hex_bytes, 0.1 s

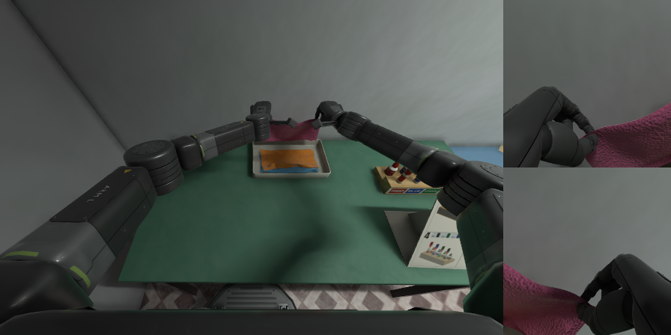R 265 501 633, -9 87 48, -6 -48 87, 0, tips 16 41 122, 16 55 124, 7 45 63, -10 43 56, -22 42 51. L 61 499 633, 14 87 47, -1 48 -88, 0, tips 16 -42 123, 16 -56 124, 7 -45 63, -10 -43 56, -22 -42 51. Base. Head 0 52. Camera 679, 0 79 61, 100 0 0

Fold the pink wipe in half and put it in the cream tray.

7FE809808800800800FFF8008008008008008008008008008008008008008008007FC7F78148127EF7EEFFF800800800800800800800800800800800800800800800800800800800800
